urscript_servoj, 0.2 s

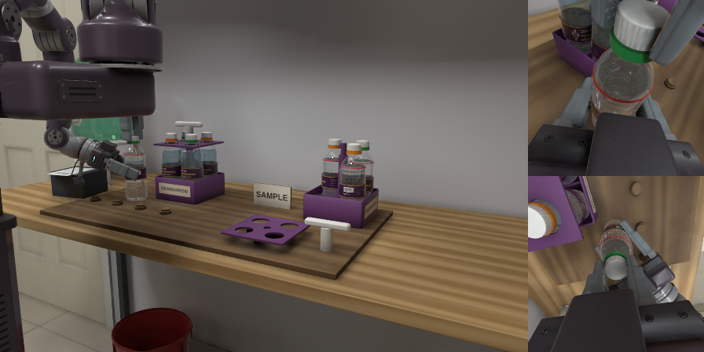R joints -45 42 21 80 -1 37 138, 398 135 193, 0 0 -100, -100 4 0, 29. L joints 27 55 54 82 -80 -67 -13, 401 128 92, 47 -78 -42, -85 -52 1, 59. Torso joints 813. Base. Camera -441 -738 315, 86 47 -20, 48 -88 0
servoj([-0.7869, 0.7300, 0.3741, 1.3880, -0.0164, 0.6385, 2.4075]) # right
rq_move(175) # right
servoj([0.4658, 0.9677, 0.9448, 1.4321, -1.3971, -1.1708, -0.2252]) # left
rq_move(94) # left
set_torso([0.813])
set_base([0.000, 0.000, 0.0000])

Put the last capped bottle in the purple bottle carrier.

servoj([-0.7889, 0.7344, 0.3726, 1.3833, -0.0151, 0.6420, 2.4386]) # right
rq_move(199) # right
servoj([0.4607, 0.9680, 0.9458, 1.4306, -1.3835, -1.1718, -0.2247]) # left
rq_move(101) # left
set_base([0.000, 0.000, -0.0001])
